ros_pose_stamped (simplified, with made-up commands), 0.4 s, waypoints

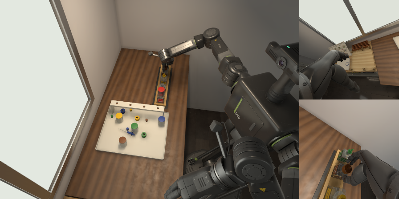R 195 -688 125, 0 0 -100, -59 -81 0, 44, tips 15 17 125, 24 76 126, 6 76 126, -9 40 62, -22 39 55. L 478 235 561, 0 0 -100, -100 0 0, 96, tips 15 12 123, 21 -106 124, 4 -106 125, -13 -107 122, -28 -104 102. Base. Camera 618 339 1154, -17 -59 -79, -96 28 0
right_pose: {position: {x: 0.1952, y: -0.6882, z: 0.1250}, orientation: {x: -0.951, y: 0.309, z: 0.002, w: 0.002}}
right_gripper: {position: 0.0441}
right_thumb: {thumb_x: 0.0150, thumb_y: 0.0171, thumb_z: 0.1246}
right_index: {index_x: 0.0239, index_y: 0.0759, index_z: 0.1258}
right_middle: {middle_x: 0.0060, middle_y: 0.0763, middle_z: 0.1256}
right_ring: {ring_x: -0.0094, ring_y: 0.0404, ring_z: 0.0617}
right_little: {little_x: -0.0215, little_y: 0.0392, little_z: 0.0554}
left_pose: {position: {x: 0.4782, y: 0.2346, z: 0.5607}, orientation: {x: -0.707, y: 0.707, z: 0.003, w: 0.000}}
left_gripper: {position: 0.0960}
left_thumb: {thumb_x: 0.0150, thumb_y: 0.0120, thumb_z: 0.1231}
left_index: {index_x: 0.0211, index_y: -0.1057, index_z: 0.1242}
left_middle: {middle_x: 0.0040, middle_y: -0.1062, middle_z: 0.1253}
left_ring: {ring_x: -0.0125, ring_y: -0.1069, ring_z: 0.1215}
left_little: {little_x: -0.0281, little_y: -0.1044, little_z: 0.1022}
base: {forward: 0.0000, left: 0.0000, turn_left: 0.000}

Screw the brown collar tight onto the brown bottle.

right_pose: {position: {x: 0.1953, y: -0.6866, z: 0.1247}, orientation: {x: -0.990, y: -0.144, z: -0.003, w: 0.001}}
right_gripper: {position: 0.0448}
right_thumb: {thumb_x: 0.0152, thumb_y: 0.0165, thumb_z: 0.1246}
right_index: {index_x: 0.0238, index_y: 0.0761, index_z: 0.1258}
right_middle: {middle_x: 0.0060, middle_y: 0.0766, middle_z: 0.1255}
right_ring: {ring_x: -0.0094, ring_y: 0.0394, ring_z: 0.0647}
right_little: {little_x: -0.0215, little_y: 0.0391, little_z: 0.0583}
left_pose: {position: {x: 0.4781, y: 0.2340, z: 0.5604}, orientation: {x: -0.707, y: 0.707, z: 0.001, w: 0.000}}
base: {forward: 0.0003, left: 0.0000, turn_left: 0.000}
